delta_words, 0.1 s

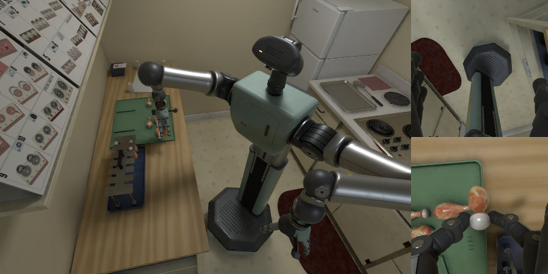R -247 957 973, 1 100 0, 20 0 -98, 18, tips 0 -19 144, 23 86 142, 0 17 146, -23 86 142. L 282 774 244, 1 100 0, -95 1 32, 126, tips 0 76 145, 23 -74 147, 0 -74 147, -23 -74 147. Base. Camera 1106, 1 74 68, 100 -1 0

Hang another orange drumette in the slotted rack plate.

R left 13 up 6 near 51 ccw 1 close 14t500508497i500504497m500488496r500497502 L near 1 tipaway 0 B500500500
